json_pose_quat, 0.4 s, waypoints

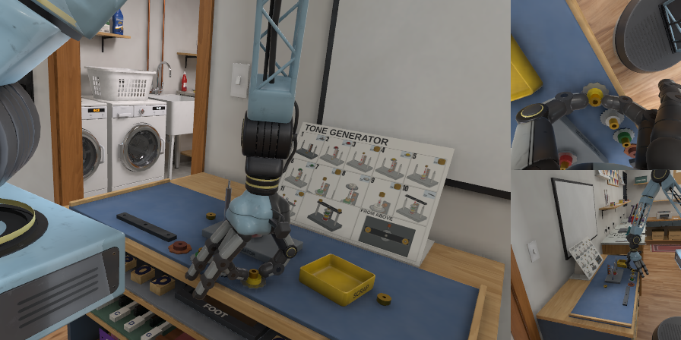R 474 -125 24, 0 0 -100, -80 60 0, 20, tips 0 -24 158, 30 111 168, 0 19 159, -30 112 167. Camera -99 -438 411, 84 48 -26, 52 -85 9
{"arm": {"position": [0.474, -0.125, 0.024], "rotation": [0.001, -0.446, 0.895, -0.002], "gripper": 0.020, "thumb": [0.000, -0.024, 0.158], "index": [0.030, 0.111, 0.168], "middle": [0.000, 0.019, 0.159], "ring": [-0.030, 0.112, 0.167]}}

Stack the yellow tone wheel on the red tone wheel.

{"arm": {"position": [0.485, -0.117, 0.082], "rotation": [0.002, -0.447, 0.894, -0.005], "gripper": 0.006, "thumb": [0.000, -0.017, 0.155], "index": [0.030, 0.098, 0.175], "middle": [0.000, 0.010, 0.156], "ring": [-0.030, 0.101, 0.173]}}
